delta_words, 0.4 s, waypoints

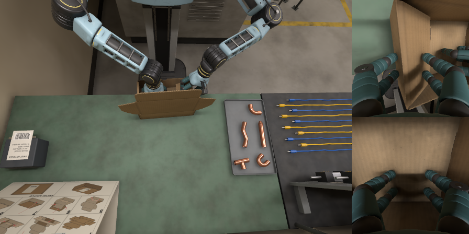R -52 777 355, 0 100 0, -99 0 -11, 50, tips 18 -33 131, 19 33 131, -19 33 131, -19 -33 131. L 108 735 364, -33 92 -22, -94 -35 -3, 41, tips 19 28 131, 19 -29 131, -19 -29 131, -19 30 131. Base. Camera 795, 6 95 31, 100 -6 0

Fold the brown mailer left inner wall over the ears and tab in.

R left 1 down 9 near 1 tipaway 0 close 5t500502500i500498500m500495500r500497501 L left 1 down 24 near 3 tipaway 3 ccw 3 tipright 12 close 2t500500500i500502499m500502499r500497500 B500500500
